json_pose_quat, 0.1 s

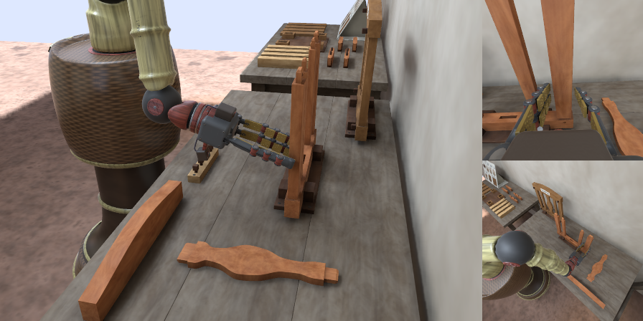R 670 -316 153, 94 15 -32, 16 -99 0, 54. Base. Camera 894 -1063 553, -35 81 -47, 92 39 -2
{"arm": {"position": [0.670, -0.316, 0.153], "rotation": [0.047, -0.809, -0.063, -0.583], "gripper": 0.054}, "base": [0.000, 0.000, 0.000]}

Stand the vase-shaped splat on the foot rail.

{"arm": {"position": [0.668, -0.316, 0.153]}}
